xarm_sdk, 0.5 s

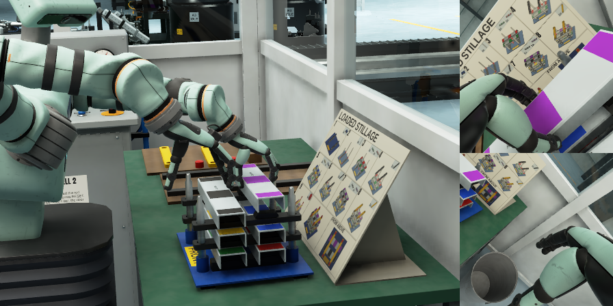R 335 -446 279, -1 0 -100, 100 0 -1, 81, tips 13 -10 103, 18 89 104, 3 90 105. L 496 -116 168, 1 -1 -100, -100 -2 0, 51, tips 13 -8 104, 17 -71 105, 3 -72 105. Base. Camera 197 -1641 648, 15 95 -26, 99 -17 -3
right.set_servo_cartesian([334.7, -446.0, 279.4, -179.5, -0.2, 90.0])
right.set_gripper_position(850)
right.move_thumb(12.6, -10.4, 103.3)
right.move_index(17.8, 89.0, 104.3)
right.move_middle(3.4, 89.6, 105.3)
left.set_servo_cartesian([495.7, -116.3, 168.2, -179.7, -0.5, -88.7])
left.set_gripper_position(535)
left.move_thumb(12.9, -8.1, 104.3)
left.move_index(17.2, -71.2, 105.3)
left.move_middle(3.1, -71.6, 105.1)
base.move(0.0, 0.0, 0.0)

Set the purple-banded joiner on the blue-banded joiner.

right.set_servo_cartesian([334.5, -445.9, 279.5, -179.6, -0.1, 90.0])
left.set_servo_cartesian([496.9, -113.8, 143.0, -179.7, 0.1, -88.7])
left.set_gripper_position(379)
left.move_thumb(11.9, -27.1, 102.3)
left.move_index(17.8, -58.9, 104.5)
left.move_middle(3.4, -64.3, 104.1)
base.move(0.0, 0.1, 0.0)
